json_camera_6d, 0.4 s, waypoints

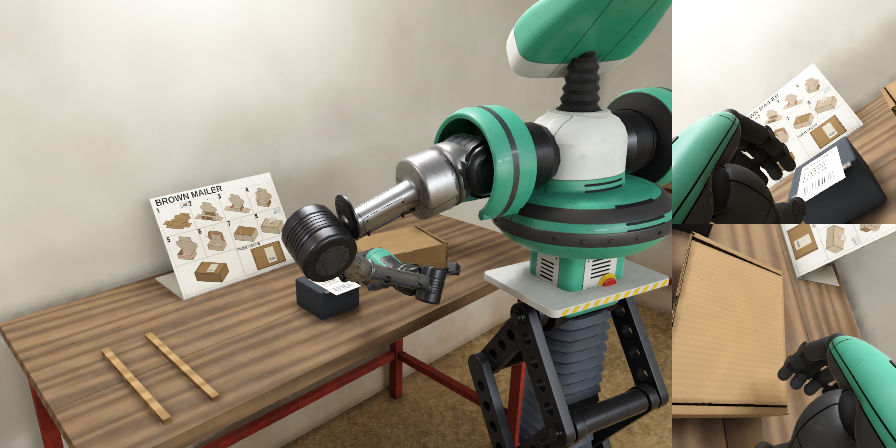R 268 -47 1716, 13 92 38, -99 11 8, 59, tips 15 10 124, 21 84 125, 4 84 125, -12 85 122, -27 87 109. L 72 124 1351, -41 49 77, 45 84 -30, 24, tips 15 -27 124, 21 -66 125, 4 -67 125, -13 -67 122, -28 -69 110. Base. Camera 1559, -3 -94 -34
{"right": {"position": [0.268, -0.047, 1.716], "rotation": [-0.033, 0.385, -0.922, -0.991, 0.107, 0.081], "gripper": 0.059, "thumb": [0.015, 0.010, 0.124], "index": [0.021, 0.084, 0.125], "middle": [0.004, 0.084, 0.125], "ring": [-0.012, 0.085, 0.122], "little": [-0.027, 0.087, 0.109]}, "left": {"position": [0.072, 0.124, 1.351], "rotation": [0.795, -0.223, 0.564, 0.449, 0.841, -0.301], "gripper": 0.024, "thumb": [0.015, -0.027, 0.124], "index": [0.021, -0.066, 0.125], "middle": [0.004, -0.067, 0.125], "ring": [-0.013, -0.067, 0.122], "little": [-0.028, -0.069, 0.110]}, "base": [0.000, 0.000, 0.000]}

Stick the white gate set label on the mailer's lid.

{"right": {"position": [0.268, -0.047, 1.715], "rotation": [-0.033, 0.385, -0.922, -0.991, 0.107, 0.080], "gripper": 0.060, "thumb": [0.015, 0.010, 0.124], "index": [0.021, 0.085, 0.125], "middle": [0.004, 0.084, 0.125], "ring": [-0.012, 0.084, 0.122], "little": [-0.027, 0.086, 0.109]}, "left": {"position": [0.059, 0.151, 1.373], "rotation": [0.784, -0.230, 0.577, 0.321, 0.945, -0.060], "gripper": 0.024, "thumb": [0.015, -0.027, 0.124], "index": [0.021, -0.066, 0.125], "middle": [0.004, -0.067, 0.125], "ring": [-0.013, -0.068, 0.122], "little": [-0.028, -0.069, 0.110]}, "base": [0.000, 0.000, 0.000]}
